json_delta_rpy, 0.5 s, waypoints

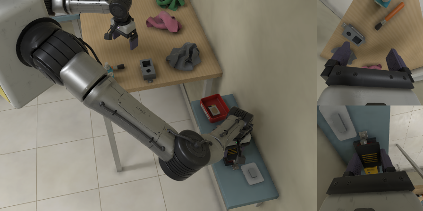R 392 -567 73, -4 -5 -100, -80 59 0, 49. L 477 48 187, 0 0 -100, 0 100 0, 94. Base. Camera -227 -784 1133, 45 41 -79, 66 -75 -2

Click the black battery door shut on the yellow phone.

{"right": {"position": {"x": 33.1, "y": 18.5, "z": -13.4}, "rotation": {"roll": -1.8, "pitch": 0.9, "yaw": -0.1}, "grip": 0.41}, "left": {"position": {"x": 0.0, "y": -0.3, "z": 0.1}}, "base": {"forward": 0.0, "left": 0.1, "turn_left": 0.0}}
